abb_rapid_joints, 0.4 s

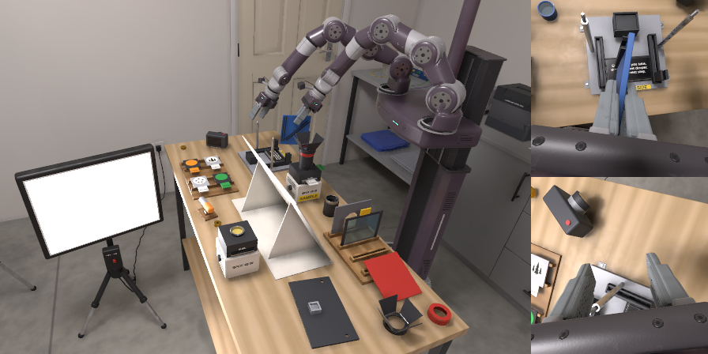R joints 7 62 -6 86 -37 13 -104, 642 -288 163, 43 -19 -88, -71 -68 -20, 62. L joints -45 36 24 85 114 -24 104, 491 -121 207, 54 -1 -84, 0 -100 2, 10. Torso joints 815. Base. Camera 825 1283 810, -13 -84 -53, -99 12 4
T_ROB_R: MoveAbsJ [6.5,62.0,-5.6,85.5,-36.9,13.4,-103.5], vmax, fine, tool0;
T_ROB_R: g_MoveTo 62.0;
T_ROB_L: MoveAbsJ [-44.8,36.2,23.6,84.7,114.1,-24.1,104.0], vmax, fine, tool0;
T_ROB_L: g_MoveTo 9.7;
Set_torso [815.5];
Set_base [0.0,0.0,0.0];

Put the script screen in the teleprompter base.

T_ROB_R: MoveAbsJ [6.8,62.6,-5.9,85.0,-35.6,13.5,-105.1], vmax, fine, tool0;
T_ROB_L: MoveAbsJ [-44.9,37.0,23.0,84.2,114.9,-24.3,103.2], vmax, fine, tool0;
T_ROB_L: g_MoveTo 0.0;
Set_base [13.9,-45.9,2.9];
